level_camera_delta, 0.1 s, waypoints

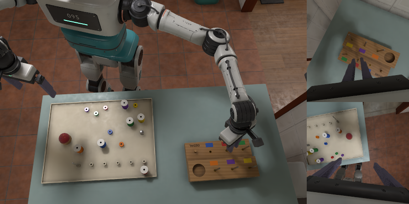R -443 787 378, 0 100 0, -97 0 25, 128. L 310 915 190, 15 97 -21, -80 -1 -60, 20. Base. Camera 1030, 0 92 38, 100 0 0

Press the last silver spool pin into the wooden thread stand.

R500500500 L491492500499500500503 B500500500
